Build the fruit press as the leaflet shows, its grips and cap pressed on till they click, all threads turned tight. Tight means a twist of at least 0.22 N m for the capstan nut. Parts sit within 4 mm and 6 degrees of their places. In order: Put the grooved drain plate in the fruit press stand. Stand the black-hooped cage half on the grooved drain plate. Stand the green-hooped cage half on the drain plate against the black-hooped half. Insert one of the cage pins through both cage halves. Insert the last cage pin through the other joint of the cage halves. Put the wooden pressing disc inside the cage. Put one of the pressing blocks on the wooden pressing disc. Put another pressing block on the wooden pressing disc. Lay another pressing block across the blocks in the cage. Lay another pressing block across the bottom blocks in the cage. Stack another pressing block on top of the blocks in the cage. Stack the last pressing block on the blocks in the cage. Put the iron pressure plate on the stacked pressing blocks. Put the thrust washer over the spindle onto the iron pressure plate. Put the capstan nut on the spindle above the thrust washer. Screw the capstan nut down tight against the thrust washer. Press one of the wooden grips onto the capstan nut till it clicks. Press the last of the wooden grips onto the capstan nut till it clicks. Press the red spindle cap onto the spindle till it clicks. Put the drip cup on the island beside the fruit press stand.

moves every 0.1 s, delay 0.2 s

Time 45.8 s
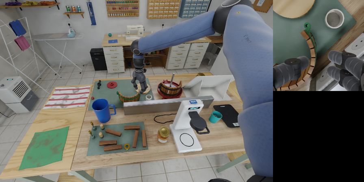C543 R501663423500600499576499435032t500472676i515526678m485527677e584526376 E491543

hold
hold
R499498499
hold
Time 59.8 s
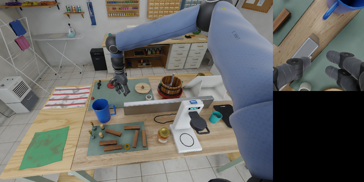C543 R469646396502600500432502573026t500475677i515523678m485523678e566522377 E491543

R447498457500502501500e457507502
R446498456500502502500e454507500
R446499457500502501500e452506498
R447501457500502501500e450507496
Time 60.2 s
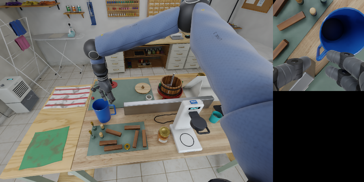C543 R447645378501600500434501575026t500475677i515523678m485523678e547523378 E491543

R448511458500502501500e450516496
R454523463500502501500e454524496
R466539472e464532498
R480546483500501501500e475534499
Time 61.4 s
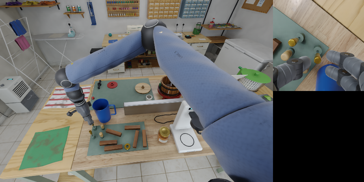C543 R420668357500600500437500578026t500475677i515523678m485524678e518541376 E491543

R500500499
R500500499
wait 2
R505508499
R509517499
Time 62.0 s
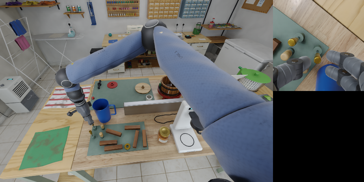C543 R421669357500600500437500578026t500475677i515523678m485524678e518541376 E491543

R508521499
R502517499
R500511498
hold
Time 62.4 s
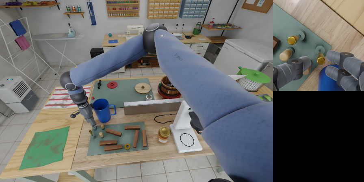C543 R423676357500600500437500578026t500475677i515523678m485524678e519547377 E491543

hold
hold
Rt500504500i500496500m500496500
Rt500505500m500495500
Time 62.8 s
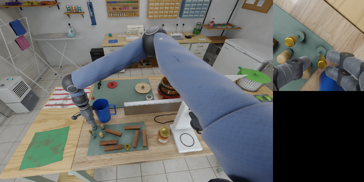C543 R423678357500600500437500578026t500475677i515523678m485524678e520548377 E491543

Rt500505500i500495500m500495500
R499499499t500505500i500495500m500495500
Rt500505500i500496500m500495500
Rt500505500i500495500m500495500
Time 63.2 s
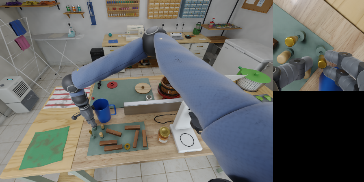C543 R423678357500600500437500578016t500480676i515519678m485519678e519548377 E491543

Rt500505500i500495500m500495500
Rt500505500i500495500m500495500
Rt500502500i500495500m500494500
Ri500499499m500498499
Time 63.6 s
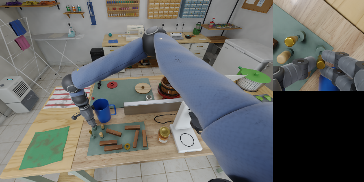C543 R423678357500600500437500578005t500486677i515514678m485513678e519548377 E491543

Rt500504498i500497498m500497498
Rt500505497
Rt500506498i500496499m500496499
Rm500496499
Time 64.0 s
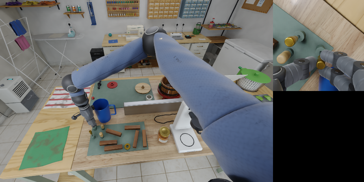C543 R423678357500600500437500578003t500486677i515512678m485512678e519548377 E491543

hold
hold
hold
R499489499
R500479499e503486500
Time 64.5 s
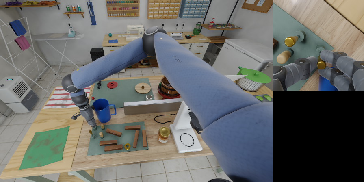C543 R423678357500600500437500578002t500487677i515512678m485511678e519548377 E491543

R500474499e502481499
R499472499
R499468498
R499462499
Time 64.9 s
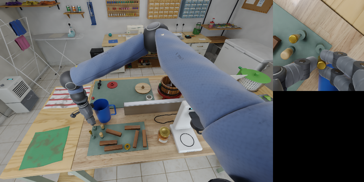C543 R423668357500600500437500578002t500487677i515512678m485511678e521540376 E491543

R499452499e506469497
R500442500e507461495
R502442500e510463495
R506446503e514465495
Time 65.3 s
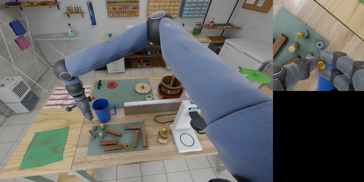C543 R423652357500600500437500578002t500487677i515512678m485511678e524527375 E491543

R514456510500501499500e518457492
R522465516500502499500e524460493
R528475520500502500500e531476498
R530487521499502500500e533491502
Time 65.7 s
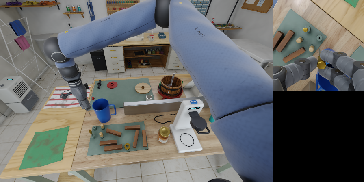C543 R428631360500600501438499578002t500487677i515512678m485511678e532510372 E491543

R531496522499503500500
R530500521500503499500
R529502520500502499500
R527502519500502499500
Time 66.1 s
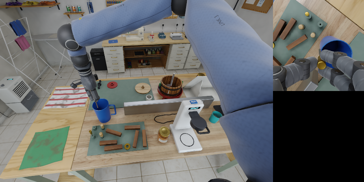C543 R441626370499600500441500581002t500487677i515512678m485511678e546508373 E491543

R528502519e528503502
R528503519501502500500e527502501
R528503520501503500500e527504501
R528503520e526503500
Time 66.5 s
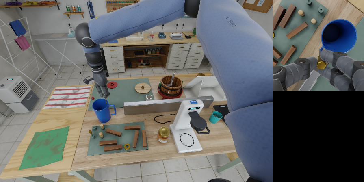C543 R453628379500600500443500582002t500487677i515512678m485511678e558509374 E491543

R528503519500502499500
R528502519500502499500
R528502519500502500500
R527502520501502500500
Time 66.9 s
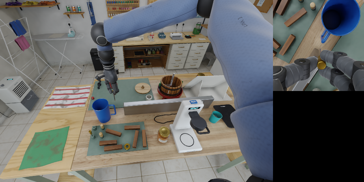C543 R467630389500600500446500584002t500487677i515512678m485511678e568510374 E491543

R528502520501503500500e523503498
R528502519e522502497
R528503519500502499500e523503497
R528503520500502499500e521506498
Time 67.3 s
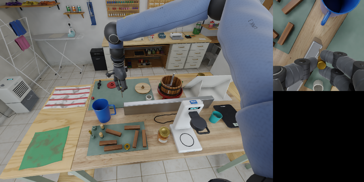C543 R477631397499600500449500586002t500487677i515512678m485511678e579511373 E491543

R528502520500502500500e521505497
R528502520500502500500
R528502519501503499500
R528502519
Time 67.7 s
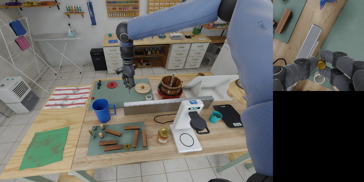C543 R490633406499600500451500587002t500487677i515512678m485511678e588512371 E491543

R528503519500502500500e518506497
R528503520500502500500e517503496
R528502520501502500500
R528502520501502499500
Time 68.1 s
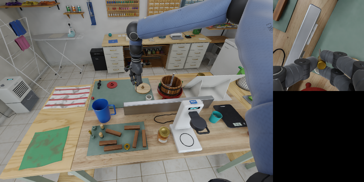C543 R502635414500600499454500589002t500488677i515512678m485511678e596514369 E491543

R528502519500502499500
R528502519500503500500
R528502519e513505497
R528502519501502500500e511504497
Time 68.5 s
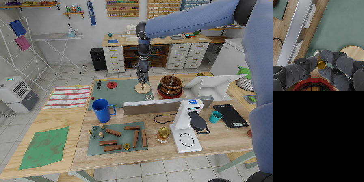C543 R515636423500600500457500590002t500488677i515512678m485511678e602516368 E491543

R527502520501502499500e509505498
R528503520501502499500e508507499
R528502520500502500500e507506499
R528502519500502500500
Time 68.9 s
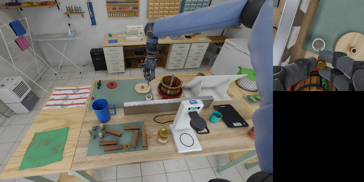C543 R527638433500600500460500592002t500488677i515512678m485511678e607517366 E491543

R528502519501503499500
R528502519
R528502520501502500500
R527502519500502500500
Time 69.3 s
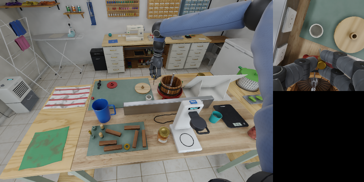C543 R539640441500600500463500593002t500488677i515512678m485511678e610519365 E491543

R524501517500502500500
R519500513
R511500506501501499500
hold
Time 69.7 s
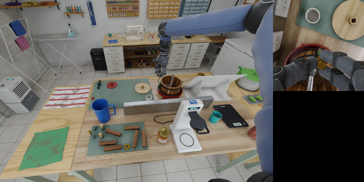C543 R550641450499600500466500594002t500488677i515512678m485511678e612522365 E491543

R498498498
hold
hold
hold
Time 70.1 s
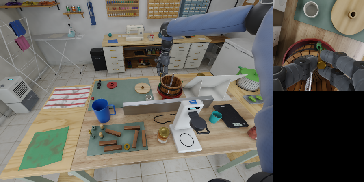C543 R552641451500600500466500594002t500488677i515512678m485511678e612522365 E491543

hold
R499498498
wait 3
R497501496501500500500
R496505493502500500500
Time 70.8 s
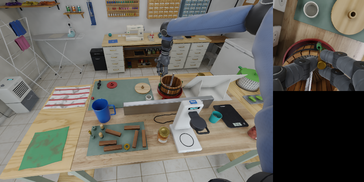C543 R552641451500600500466500594002t500488677i515512678m485511678e612522365 E491543

R497507494502500500500
R498507497
R499507499
R499509498
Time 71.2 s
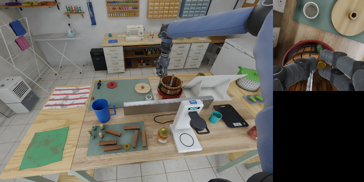C543 R551644449500600502466498594001t500488676i515512678m485511678e614523365 E491543

R500512498
R500514499
R499511499t500503499i500497499m500498499
R499511498m500498499
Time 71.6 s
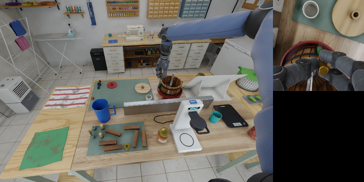C543 R551649449500600502466498594000t500491675i515510677m485508677e614526365 E491543

R499511499
R499513500t500499500i500500501m500499500
R500514501t500501500i500499500
R500514501
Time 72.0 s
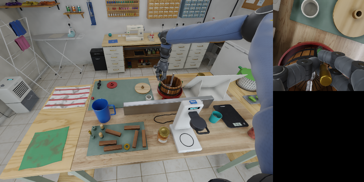C543 R551655450500600502466498594000t500492675i515508677m485507677e613530366 E491543

R500508500m500499500
Rt500502499i500499499m500498499
Rt500501500i500499500m500499500
hold
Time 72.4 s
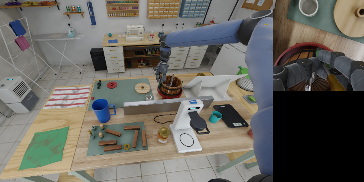C543 R552659450500600502466498594000t500492675i515508677m485507677e613532367 E491543

Ri500500501
Rt500496500i500504500m500503500
Rt500489501i500510501m500510501
Rt500485501i500514501m500515501
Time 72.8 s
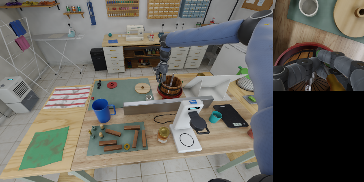C543 R552659450500600502466498594000t500492676i515508677m485508677e613532367 E491543

Rt500487501i500512501m500513501
Rm500511501
Rt500497500m500508500
Rm500506500
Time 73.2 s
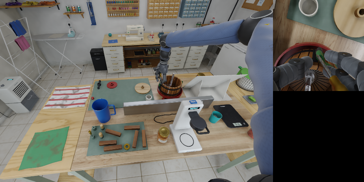C543 R552659450500600502466498594023t500476677i515522678m485522678e613532367 E491543

Rm500503500
Rm500498500
R498497499
R499487499m500497500e496495501
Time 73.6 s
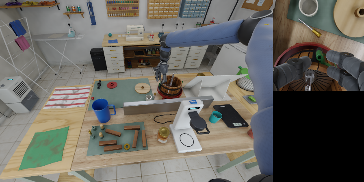C543 R552659450500600502466498594027t500476677i515523678m485526678e613532367 E491543

R499477498e496489500
R499473498e499488498
R499478498
R500487499
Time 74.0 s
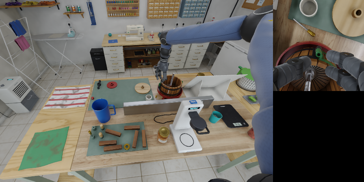C543 R552651450500600503466497594025t500476677i515523678m485523678e613528366 E491543

R499495499
hold
hold
R494503493503499497500m500499500
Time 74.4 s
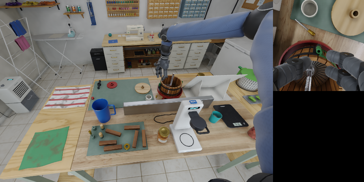C543 R552649450500600502466498594025t500476677i515523678m485523678e613526366 E491543

R488507487507499493500
R483511482511498490500
R479514479513497488500
R478516477513497487500e474499511
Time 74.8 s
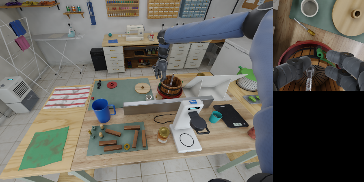C543 R548652446508599511464492593025t500476677i515523678m485522678e612526366 E491543

R478517477513496487500
R479519478513496487500
R482523480512496488500
R489532485510496489500e464519515
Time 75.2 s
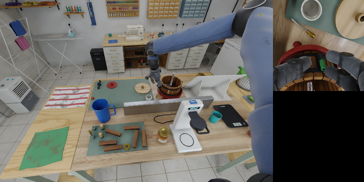C543 R539662437527591533456482588025t500475677i515523678m485522678e601525371 E491543

R497539493508497492500e471526513
R505542500505498495500e488536509
R510539505e507544504
R512534507e512539501
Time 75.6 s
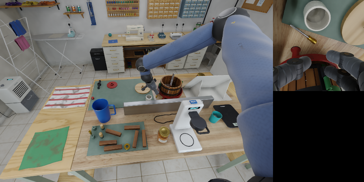C543 R539676436535584542451478584025t500475677i515523678m485522678e590535376 E491543

R512528507e509529500
R508521506e510527499
R505516503e514530498
R504510501e511521498
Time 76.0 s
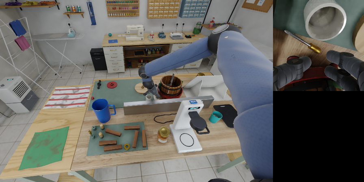C543 R543689439535584542450478584025t500475677i515523678m485522678e593548376 E491543

Re506509499
hold
hold
Rm500504500
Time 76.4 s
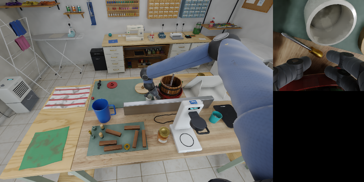C543 R545693440535584542450478584025t500475677i515523678m485522678e596554375 E491543

hold
Rm500504500
R499498499m500505500
Rm500505500
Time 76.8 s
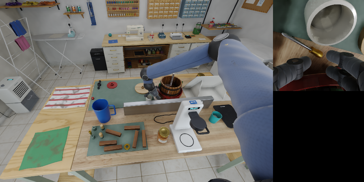C543 R545693440535584542450478584027t500475677i515523678m485526678e596554375 E491543

Rm500505500
Rm500505500
Rm500505500
Rm500505500
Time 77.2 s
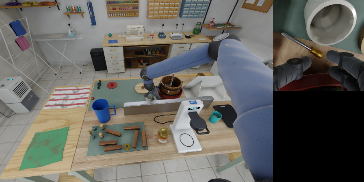C543 R545693440535584542450478584030t500475677i515523678m485532678e596554375 E491543

hold
hold
hold
R502503501
R505507502
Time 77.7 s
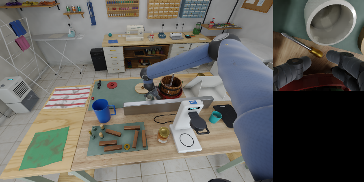C543 R545693440535584542450478584032t500475677i515523678m485536678e596554375 E491543

R506509503
R505509502
R503507501
R502505501
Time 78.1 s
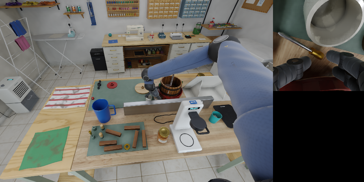C543 R547697441535584542450478584032t500475677i515523678m485536678e597556375 E491543

hold
Rt500500501
hold
hold
